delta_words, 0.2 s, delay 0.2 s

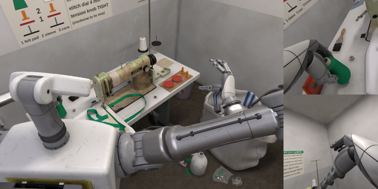R 252 533 721, -53 22 82, 45 -74 49, 104, tips 9 -10 133, 25 112 135, 6 113 135, -11 113 131. L -560 917 955, -1 99 14, 0 14 -99, 49, tips 13 -17 134, 26 -82 135, 6 -82 135, -11 -47 60. Base. Camera 1776, -2 66 75, 100 4 0

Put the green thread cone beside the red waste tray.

R near 1t500500500i500500500m500500500r500500500 L left 87 up 30 near 45 cw 1 tipleft 1 close 15t500485498i499508499m500507498r500501500
